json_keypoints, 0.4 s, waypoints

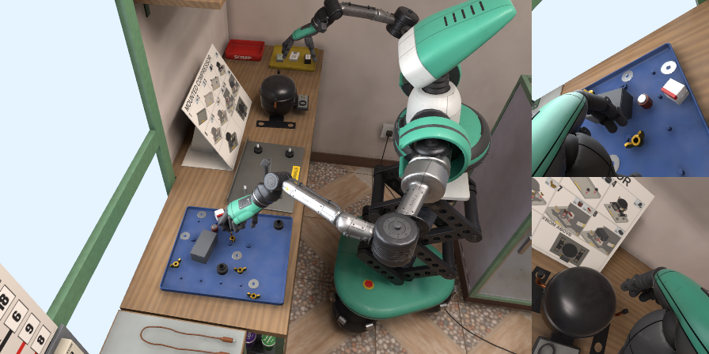R 523 -296 1042, 0 0 -100, 100 0 0, 96, tips 15 -12 123, 21 106 124, 4 106 125, -13 107 122, -28 104 102. L 548 402 871, 2 2 -100, -92 -39 -2, 57, tips 15 -10 124, 24 -83 126, 6 -83 125, -10 -40 66, -21 -39 59. Base. Camera 288 1082 1848, 18 -66 -73, -97 -26 0
{"right": {"points": [523.3, -296.5, 1161.8, 464.7, -296.3, 1042.1, 580.7, -296.3, 1041.6], "thumb": [15.0, -12.1, 123.0], "index": [21.1, 105.7, 124.2], "middle": [4.0, 106.4, 125.3], "ring": [-12.5, 106.8, 121.6], "little": [-28.2, 104.4, 102.2]}, "left": {"points": [546.0, 400.3, 990.7, 512.6, 387.2, 869.9, 583.4, 417.7, 871.6], "thumb": [14.8, -10.5, 124.2], "index": [24.1, -82.6, 125.7], "middle": [6.2, -82.6, 125.3], "ring": [-9.7, -40.4, 66.1], "little": [-21.3, -39.2, 59.3]}, "base": [0.0, 0.0, 0.000]}

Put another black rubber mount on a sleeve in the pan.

{"right": {"points": [523.5, -296.4, 1161.7, 464.8, -296.3, 1042.0, 580.8, -296.3, 1041.4], "thumb": [14.9, -12.0, 123.1], "index": [21.1, 105.6, 124.2], "middle": [3.9, 106.3, 125.3], "ring": [-12.6, 106.7, 121.6], "little": [-28.2, 104.3, 102.2]}, "left": {"points": [567.4, 522.8, 977.5, 537.1, 499.7, 857.3, 598.4, 546.4, 857.6], "thumb": [14.7, -10.8, 124.2], "index": [24.0, -82.0, 125.7], "middle": [6.1, -82.7, 125.3], "ring": [-9.7, -40.5, 66.2], "little": [-21.1, -39.2, 59.3]}, "base": [0.1, 0.1, 0.000]}
